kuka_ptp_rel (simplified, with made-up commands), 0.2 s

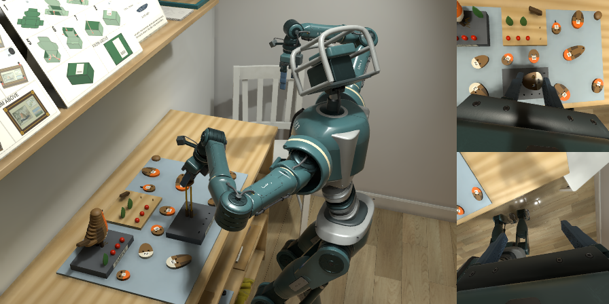R joints 4 123 30 119 -45 99 -139, 287 -302 1187, 0 0 -100, 0 -100 0, 110. L joints 113 80 -99 135 -99 79 51, 401 289 1038, 46 -3 -88, -9 -100 -1, 39. Torso joints 383. Base. Camera -300 1431 1979, 37 -76 -53, -89 -45 2

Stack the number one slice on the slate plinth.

R: PTP_REL {A1 -0.03, A2 0.05, A3 0.03, A4 -0.01, A5 0.03, A6 -0.02, A7 0.01}
L: PTP_REL {A1 -1.36, A2 0.56, A3 -0.76, A4 0.57, A5 -2.03, A6 -1.26, A7 0.83}
L: GRIP(29.4)
